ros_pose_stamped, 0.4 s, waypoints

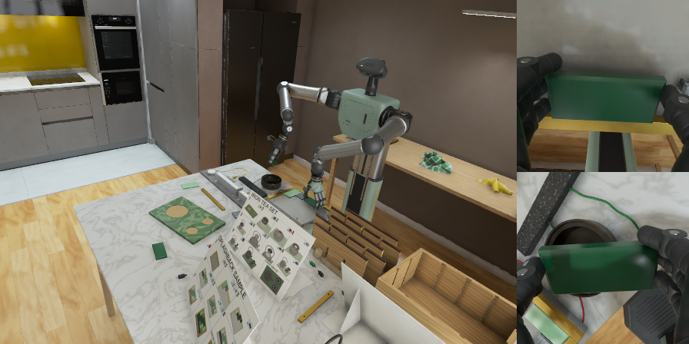R 484 -323 150, 41 -9 -91, -70 -66 -26, 98, tips 0 -61 145, 23 37 146, 0 55 147, -23 54 146. L 490 74 52, 0 1 -100, -1 -100 -1, 98, tips 0 60 145, 23 -42 147, 0 -55 146, -23 -55 147. Base. Camera 1741 1121 1080, -55 -69 -47, -80 59 7
right_pose: {position: {x: 0.4844, y: -0.3234, z: 0.1496}, orientation: {x: -0.887, y: 0.409, z: -0.209, w: 0.047}}
right_gripper: {position: 0.0978}
right_thumb: {thumb_x: 0.0000, thumb_y: -0.0607, thumb_z: 0.1447}
right_index: {index_x: 0.0230, index_y: 0.0373, index_z: 0.1463}
right_middle: {middle_x: 0.0000, middle_y: 0.0549, middle_z: 0.1465}
right_ring: {ring_x: -0.0230, ring_y: 0.0543, ring_z: 0.1461}
left_pose: {position: {x: 0.4898, y: 0.0742, z: 0.0520}, orientation: {x: -1.000, y: 0.004, z: 0.000, w: 0.007}}
left_gripper: {position: 0.0978}
left_thumb: {thumb_x: 0.0000, thumb_y: 0.0604, thumb_z: 0.1448}
left_index: {index_x: 0.0230, index_y: -0.0423, index_z: 0.1469}
left_middle: {middle_x: 0.0000, middle_y: -0.0551, middle_z: 0.1465}
left_ring: {ring_x: -0.0230, ring_y: -0.0547, ring_z: 0.1465}
base: {forward: 0.0000, left: 0.0000, turn_left: 0.000}

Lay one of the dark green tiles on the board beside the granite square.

right_pose: {position: {x: 0.4846, y: -0.3231, z: 0.1500}, orientation: {x: -0.887, y: 0.409, z: -0.209, w: 0.047}}
right_gripper: {position: 0.0835}
right_thumb: {thumb_x: 0.0000, thumb_y: -0.0386, thumb_z: 0.1457}
right_index: {index_x: 0.0230, index_y: 0.0369, index_z: 0.1463}
right_middle: {middle_x: 0.0000, middle_y: 0.0395, middle_z: 0.1473}
right_ring: {ring_x: -0.0230, ring_y: 0.0370, ring_z: 0.1462}
left_pose: {position: {x: 0.4843, y: 0.0738, z: 0.0422}, orientation: {x: -1.000, y: 0.008, z: 0.000, w: 0.007}}
left_gripper: {position: 0.0829}
left_thumb: {thumb_x: 0.0000, thumb_y: 0.0409, thumb_z: 0.1459}
left_index: {index_x: 0.0230, index_y: -0.0419, index_z: 0.1469}
left_middle: {middle_x: 0.0000, middle_y: -0.0386, middle_z: 0.1473}
left_ring: {ring_x: -0.0230, ring_y: -0.0382, ring_z: 0.1473}
base: {forward: 0.0000, left: 0.0003, turn_left: 0.000}
